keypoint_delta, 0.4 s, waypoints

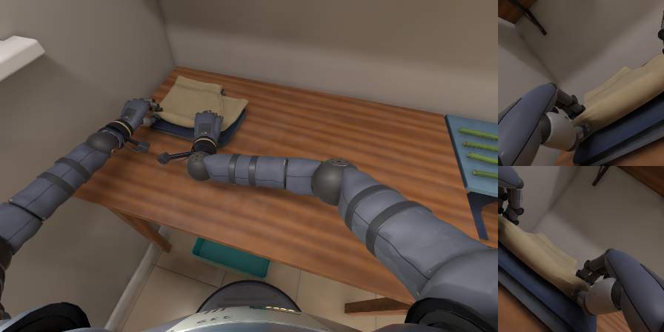R -137 515 517, -2 73 69, -2 -69 73, 2, tips 19 42 123, 23 61 126, 4 58 125, -12 54 122, -28 55 109. L -310 514 568, 20 73 65, -21 68 -70, 3, tips 16 -41 122, 22 -59 126, 5 -59 126, -13 -54 123, -28 -54 109. Base. Camera 577, 0 82 57, 100 0 0

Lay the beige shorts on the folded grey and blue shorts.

R499494503500511488500488512t496485501i498504499m500508500r500511499l500511500 L501496502496511489503488512t499514502i499494500m499494500r500488498l500490500 B500500500
